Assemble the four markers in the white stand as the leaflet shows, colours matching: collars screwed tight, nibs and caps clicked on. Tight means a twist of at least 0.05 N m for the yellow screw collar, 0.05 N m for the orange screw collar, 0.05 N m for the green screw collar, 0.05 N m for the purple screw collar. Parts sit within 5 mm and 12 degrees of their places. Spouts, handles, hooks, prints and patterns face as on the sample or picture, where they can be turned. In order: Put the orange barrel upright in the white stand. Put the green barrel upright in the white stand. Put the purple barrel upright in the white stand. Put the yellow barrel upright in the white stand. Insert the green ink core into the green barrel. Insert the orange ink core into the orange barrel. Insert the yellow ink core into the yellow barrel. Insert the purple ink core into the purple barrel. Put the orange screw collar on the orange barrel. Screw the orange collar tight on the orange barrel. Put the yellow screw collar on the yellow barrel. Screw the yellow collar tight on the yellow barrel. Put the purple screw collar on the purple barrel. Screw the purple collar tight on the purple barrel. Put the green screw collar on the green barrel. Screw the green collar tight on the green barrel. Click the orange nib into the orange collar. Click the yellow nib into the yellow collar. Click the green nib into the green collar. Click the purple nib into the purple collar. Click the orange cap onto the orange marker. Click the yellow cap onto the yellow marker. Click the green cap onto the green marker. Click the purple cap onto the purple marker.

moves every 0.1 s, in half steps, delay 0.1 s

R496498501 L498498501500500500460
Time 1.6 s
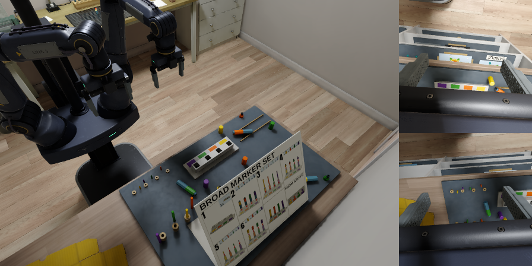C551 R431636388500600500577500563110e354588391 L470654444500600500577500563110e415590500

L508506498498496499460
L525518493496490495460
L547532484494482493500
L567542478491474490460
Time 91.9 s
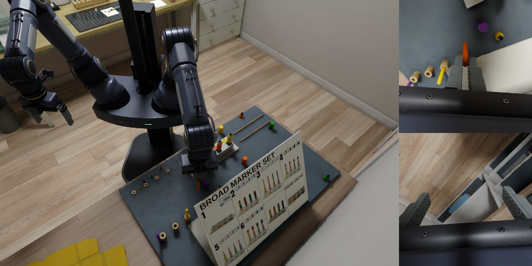C551 R369663394500600500600500491110e352587468 L503678352500600499599500516008e486595425

L543456596
L543456598
L541456596502502499500
L541454596
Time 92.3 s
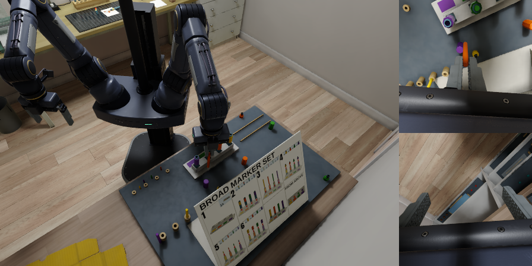C551 R369663394500600500600500491110e352587468 L512669371500600500599500515008e495588445

L542456594
L542460594
L537472585
L526496559
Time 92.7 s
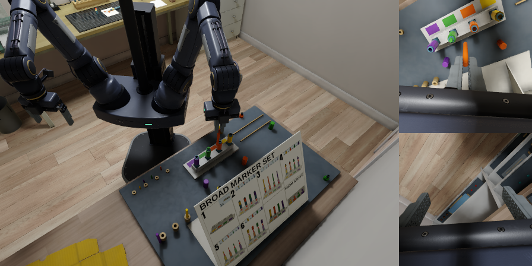C551 R369663394500600500600500491110e352587468 L521661390500600500599500515008e507589466

L513520530
L503522510502502499500
hold
hold
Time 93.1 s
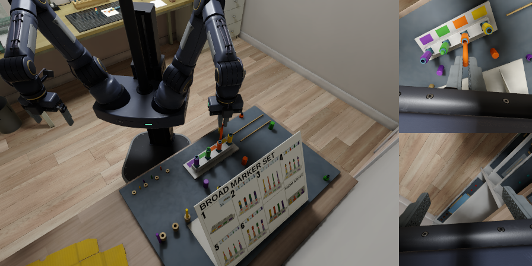C551 R369663393500600500600500491110e352587468 L522665393500600501599499514008e508589469

hold
L498500501
L498504501
L499506502
L499506504
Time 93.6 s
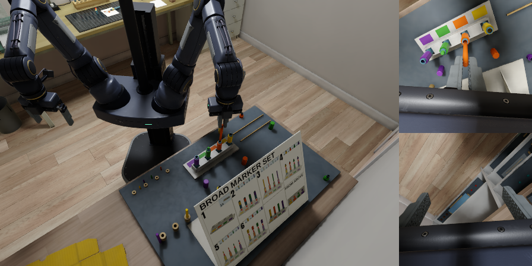C551 R369663394500600500600500491110e352587468 L522665393501600501599499514008e508589468

L499506502
L499506502
L499508502
L499508502
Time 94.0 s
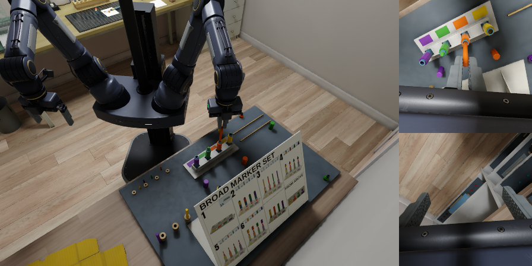C551 R369663394500600500600500491110e352587468 L522667393501600501599499514008e508589468

L499508502
L501506502
L501504502
L499502502
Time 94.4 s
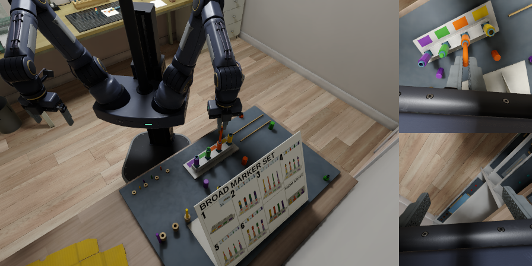C551 R369663394500600500600500491110e352587468 L522669393501600501599499514008e507589467

hold
hold
hold
L501518502
L501538502
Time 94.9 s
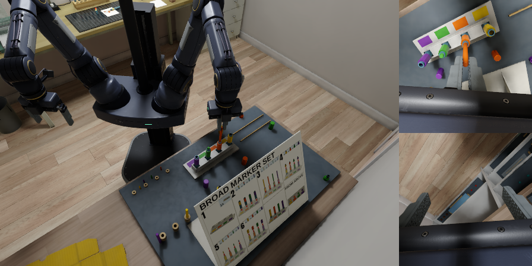C551 R369663394500600500600500491110e352587468 L522669393501600500599499514008e507589467

L499552502
L499556502
L501558502
L501554502
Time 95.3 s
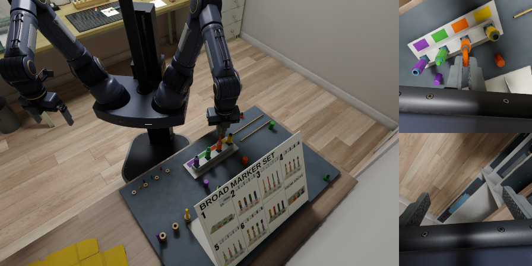C551 R369663394500600500600500491110e352587468 L522681393500600501599499514008e504588461

L501544504
L499528502
L499512502
hold
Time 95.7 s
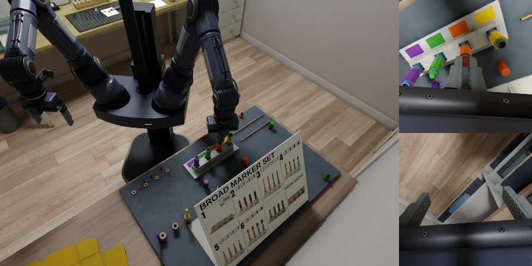C551 R369663394500600500600500491110e352587468 L522689393500600501599499514008e502588456

hold
hold
L499498502500500500512
hold
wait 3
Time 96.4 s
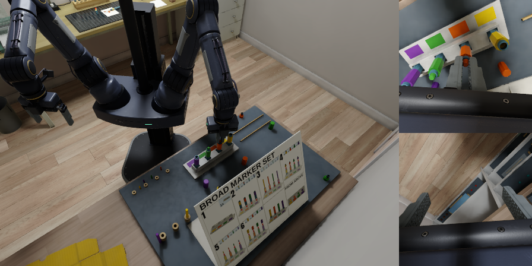C551 R369663394500600500600500491110e352587468 L522689394500600501599499514020e502588456

hold
L500484500
L498460499
L489454478498494501500
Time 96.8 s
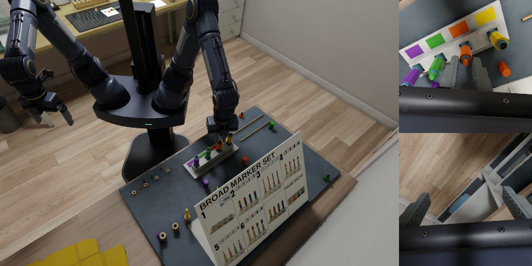C551 R369663394500600500600500491110e352587468 L522687393501600501599499514020e503588458

L473468443498486501500
L460486412500480500500e447500411
L454502399502478499500
L453508397500476500500
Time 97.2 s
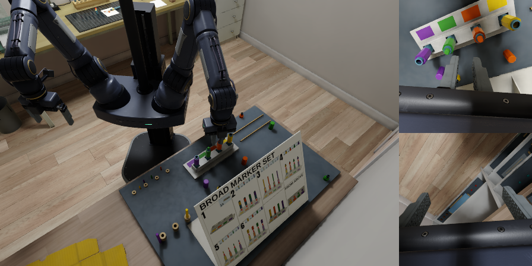C551 R369663394500600500600500491110e352587468 L516682380500600501597500525020e494588444

L455512395498474501500
L455510396498476501500
L453510397498476501500
L453510395498476501500
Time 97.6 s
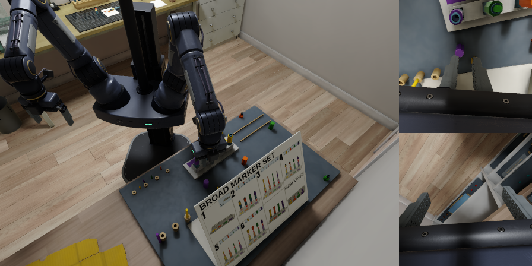C551 R369663394500600500600500491110e352587468 L508684361500600501592500539020e486593429

L453510395498476501500
L455510396498476501500
L456510400498478501500
L463508417498480501500
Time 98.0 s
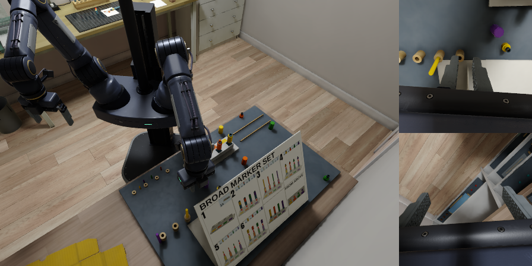C551 R369663393500600500600500491110e352587468 L496686336500600501583500556020e477608407

L471506438498486501500
L483502463498492501500
L494500485
L499498498
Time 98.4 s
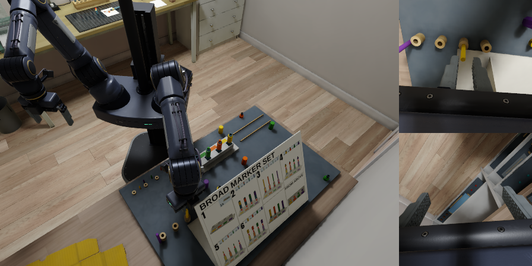C551 R369663394500600500600500491110e352587468 L491688324500600500577500564020e476616400

hold
hold
L501512502499500498500
L502524501
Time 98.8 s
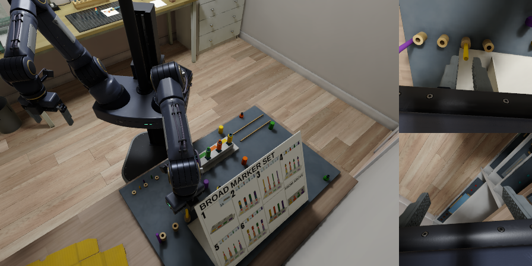C551 R369663394500600500600500491110e352587468 L491688324500600500577501564020e476616400

L501528502
L501520502
L501510502
hold
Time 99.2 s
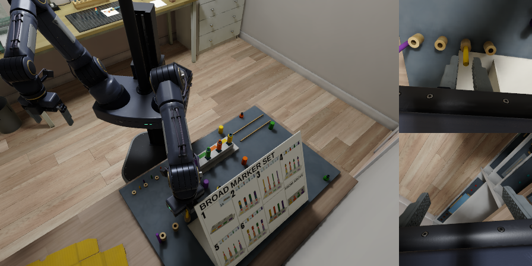C551 R369663394500600500600500491110e352587468 L491693324500600500577500564020e475617399

hold
L501498502500500500497
L501498502500500500496
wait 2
L499498502500500500497
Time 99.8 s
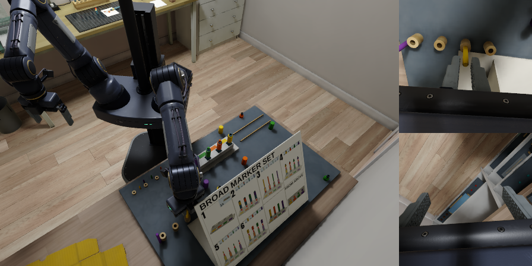C551 R369663394500600500600500491110e352587468 L491693324500600500577500564016e475617399

hold
L501498502500500500497
L501498502
L501498502500500500497
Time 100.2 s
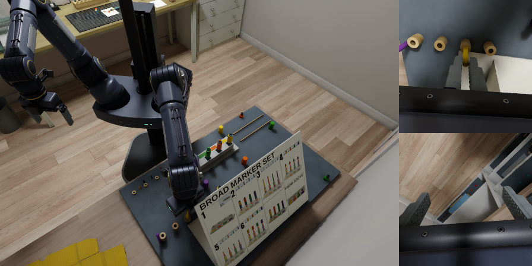C551 R369663394500600500600500491110e352587468 L491693324500600500577500564010e475617399

hold
hold
hold
L501476502
L501452504
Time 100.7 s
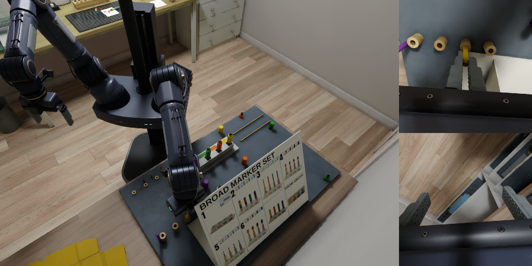C551 R369663394500600500600500491110e352587468 L491692324500600500577500564008e475617399

L506428515e499478517
L515424531
L529438556
L542460579
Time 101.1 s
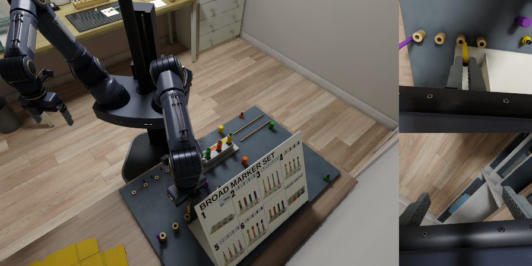C551 R369663394500600500600500491110e352587468 L494678330500600500577500564008e476609406

L548472594
L549474596
L548476592500502500500
L550476594
